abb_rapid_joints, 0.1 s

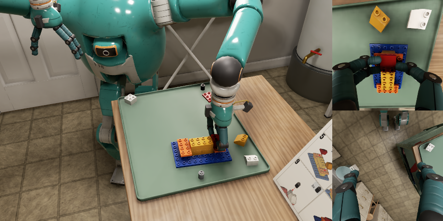R joints 135 61 -68 117 122 -98 1, 363 -80 209, 0 0 -100, 0 100 0, 126, tips 0 -75 146, 12 74 147, -12 74 147. L joints 132 88 -117 84 -67 76 30, 532 438 45, -2 -2 -100, 97 25 -2, 26, tips 0 23 128, 12 -20 130, -12 -20 130. Torso joints 388. Base. Camera 1135 403 658, -75 -14 -64, -15 99 -3
T_ROB_R: MoveAbsJ [134.8,61.1,-67.5,117.4,121.7,-98.0,0.6], vmax, fine, tool0;
T_ROB_R: g_MoveTo 126.1;
T_ROB_R: Set_thumb [0.0,-74.9,145.6];
T_ROB_R: Set_index [11.5,73.6,146.7];
T_ROB_R: Set_middle [-11.5,73.6,146.7];
T_ROB_L: MoveAbsJ [131.6,88.4,-116.7,84.4,-66.9,76.0,29.7], vmax, fine, tool0;
T_ROB_L: g_MoveTo 26.3;
T_ROB_L: Set_thumb [0.0,23.3,128.4];
T_ROB_L: Set_index [11.5,-20.0,130.2];
T_ROB_L: Set_middle [-11.5,-20.3,130.4];
Set_torso [387.8];
Set_base [0.0,0.0,0.0];

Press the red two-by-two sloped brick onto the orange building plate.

T_ROB_R: MoveAbsJ [134.9,61.1,-67.5,117.3,121.7,-98.1,0.6], vmax, fine, tool0;
T_ROB_L: MoveAbsJ [131.5,88.3,-116.7,84.3,-66.9,76.1,29.7], vmax, fine, tool0;
T_ROB_L: g_MoveTo 30.7;
T_ROB_L: Set_thumb [0.0,26.3,128.4];
T_ROB_L: Set_index [11.5,-23.0,130.3];
T_ROB_L: Set_middle [-11.5,-23.3,130.4];
Set_base [-0.2,0.2,0.0];
